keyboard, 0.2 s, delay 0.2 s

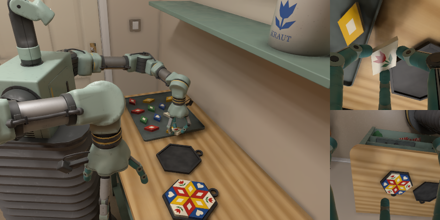R -106 465 402, 0 100 0, 2 0 100, 142, tips 0 -82 147, 71 41 147, -71 41 147. L 84 683 970, 1 100 1, 97 0 -26, 41, tips 0 27 146, 26 -15 147, -24 -14 147. Base. Camera 749, 2 51 86, 100 -4 0

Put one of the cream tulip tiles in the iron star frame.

L> a3 f3 s15 q2 x14
